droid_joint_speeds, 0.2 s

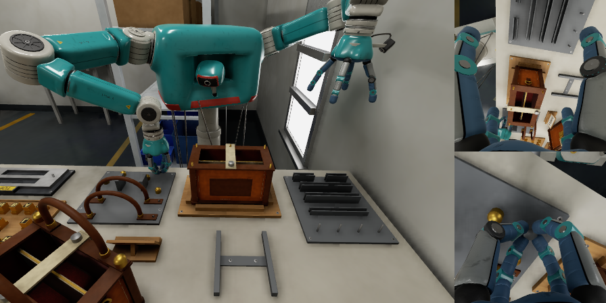R joints 70 71 -98 133 67 -64 32, 302 -277 864, 0 0 -100, 65 76 0, 11, tips 0 -12 123, 12 0 123, 0 12 123, -12 0 124. L joints 105 43 -83 66 -70 95 77, 548 173 1160, 0 0 -100, 84 54 0, 126, tips 0 72 124, 73 0 123, 0 -73 124, -73 0 123. Torso joints 489. Base. Camera 928 -299 1306, -78 34 -53, 39 92 3

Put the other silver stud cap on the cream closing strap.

[0.40, -0.07, 0.28, 0.08, 0.58, -0.29, 0.04, 1.00, 0.000, 0.000, 0.000, 0.000, 0.000, 0.000, 0.000, 0.000, 0.000, 0.000, 0.000, 0.000, 0.00, 0.00, 0.00, 0.00, 0.00, 0.00, 0.00, 0.00, 0.000, 0.000, 0.000, 0.000, 0.000, 0.000, 0.000, 0.000, 0.000, 0.000, 0.000, 0.000, 0.000, 0.000, 0.000, 0.00]
